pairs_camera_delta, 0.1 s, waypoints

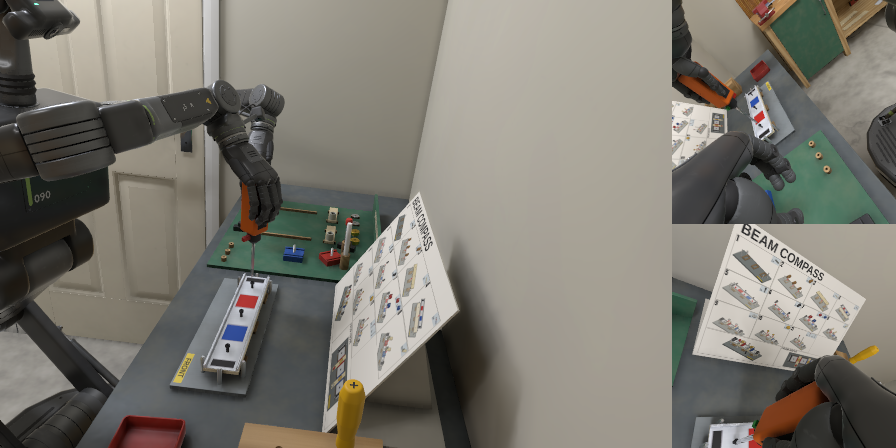R -155 -24 903, -12 90 42, 83 32 -45, 35, tips 16 22 124, 21 73 126, 4 72 126, -12 72 122, -28 68 109. L -222 -103 1166, -11 90 42, 6 -42 91, 25, tips 15 -26 125, 24 -67 125, 6 -67 125, -10 -40 66, -21 -39 59. Base. Camera 593, 11 -90 -43

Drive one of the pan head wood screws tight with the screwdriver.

R: position x=+1 y=+0 z=-1 rotation rx=+0.0 ry=+0.0 rz=+0.0 grip=-14 thumb thumb_x=+2 thumb_y=+43 thumb_z=-19 index index_x=-1 index_y=-28 index_z=-9 middle middle_x=+1 middle_y=-14 middle_z=-4 ring ring_x=+1 ring_y=-6 ring_z=-1 little little_x=+0 little_y=+0 little_z=+0 | L: position x=+0 y=+0 z=+0 rotation rx=-0.3 ry=+0.0 rz=+0.0 grip=-1 thumb thumb_x=+0 thumb_y=-1 thumb_z=-1 middle middle_x=+0 middle_y=+0 middle_z=+0 ring ring_x=+0 ring_y=-1 ring_z=+0 little little_x=+0 little_y=+0 little_z=+0 | base forward=+0 left=+0 turn_left=+0.0
